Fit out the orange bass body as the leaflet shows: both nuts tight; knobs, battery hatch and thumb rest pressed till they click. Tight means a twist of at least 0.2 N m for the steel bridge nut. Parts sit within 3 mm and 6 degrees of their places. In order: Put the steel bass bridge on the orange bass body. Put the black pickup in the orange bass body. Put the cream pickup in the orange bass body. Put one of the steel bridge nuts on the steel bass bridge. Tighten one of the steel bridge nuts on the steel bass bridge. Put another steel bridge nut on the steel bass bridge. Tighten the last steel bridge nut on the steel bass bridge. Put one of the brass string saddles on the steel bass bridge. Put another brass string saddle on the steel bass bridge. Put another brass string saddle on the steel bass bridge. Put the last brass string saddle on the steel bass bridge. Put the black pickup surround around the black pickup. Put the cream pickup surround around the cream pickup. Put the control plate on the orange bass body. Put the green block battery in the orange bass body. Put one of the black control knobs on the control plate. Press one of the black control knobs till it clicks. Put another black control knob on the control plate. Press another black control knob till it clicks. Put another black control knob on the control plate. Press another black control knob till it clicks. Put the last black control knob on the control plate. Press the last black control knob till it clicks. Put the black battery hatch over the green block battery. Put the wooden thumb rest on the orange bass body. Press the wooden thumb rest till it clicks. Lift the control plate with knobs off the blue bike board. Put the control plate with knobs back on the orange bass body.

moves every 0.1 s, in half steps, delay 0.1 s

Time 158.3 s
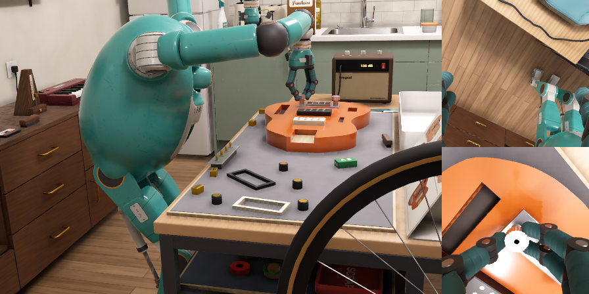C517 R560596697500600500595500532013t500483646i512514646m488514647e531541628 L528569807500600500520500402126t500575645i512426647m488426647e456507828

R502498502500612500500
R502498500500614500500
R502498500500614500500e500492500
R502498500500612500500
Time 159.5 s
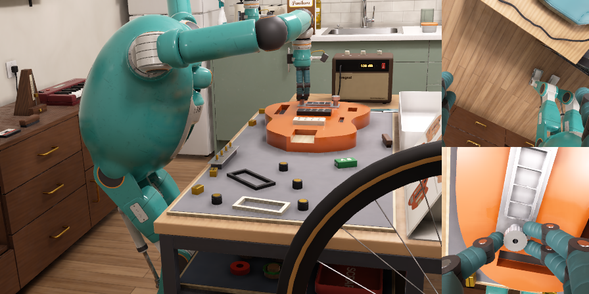C517 R561595697500600500512500401021t500479646i512518647m488517647e530538628 L528569807500600500520500402126t500575645i512426647m488426647e456507828

R500502500500384500500t500493499
R500500500500380500500t500496499
R500500500500380500500t500499500
R500500500500378500500t500501500
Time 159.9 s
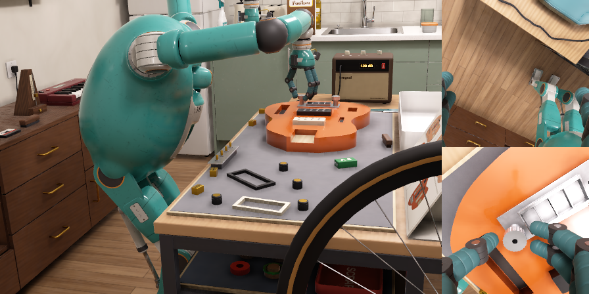C517 R561595697499600500583500445034t500473645i512524647m488524647e531540628 L528569807500600500520500402126t500575645i512426647m488426647e456507828

R500500500500378500500e500502500
R500500500500380500500
R500500500500380500500
R500502500500380500500
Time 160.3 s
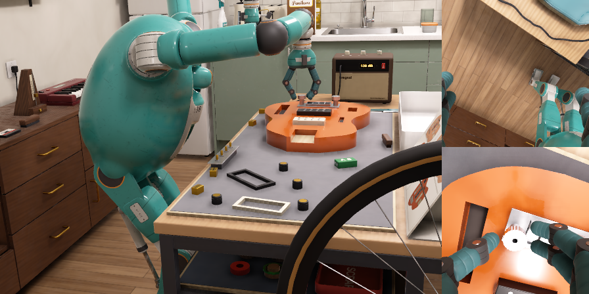C517 R561595697500600500595500530033t500474645i512524647m488524647e531541628 L528569807500600500520500402126t500575645i512426647m488426647e456507828

R500500500500380500500e500500500
R500498500500380500500
R500498500500380500500
R500502500500380500500
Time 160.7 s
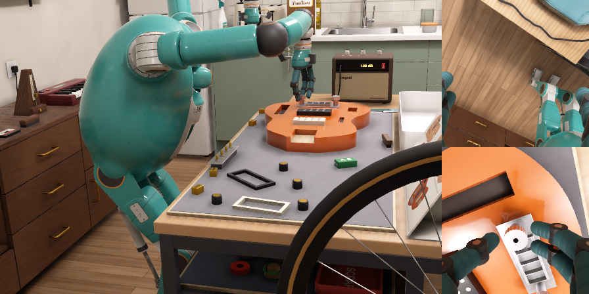C517 R561595697499600500537500593033t500474645i512524647m488524647e531542628 L528569807500600500520500402126t500575645i512426647m488426647e456507828

R500500500500380498500
R500500500500378498500e500500500
R500500500498380500500
R500500500498380500500
